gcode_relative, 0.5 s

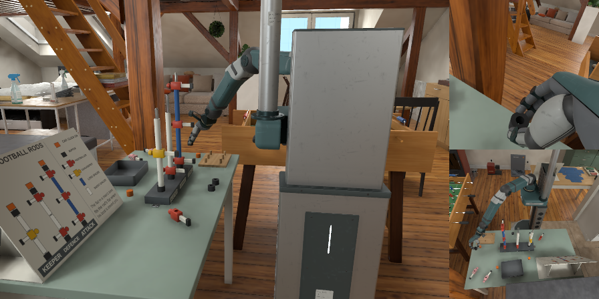R 597 562 76, -9 49 -86, 98 18 0, 20, tips 15 29 124, 21 65 125, 4 64 125. Base. Camera -954 154 504, 95 15 -28, 15 -99 0

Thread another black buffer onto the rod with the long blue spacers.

G91 G1 X-52.7 Y-4.8 Z108.8 A-0.1 B-0.1 C2.8 S5.3
M100 (thumb) 0.8 5.3 -0.9
M100 (index) -0.5 -3.3 -0.3
M100 (middle) -0.3 -1.1 -0.1
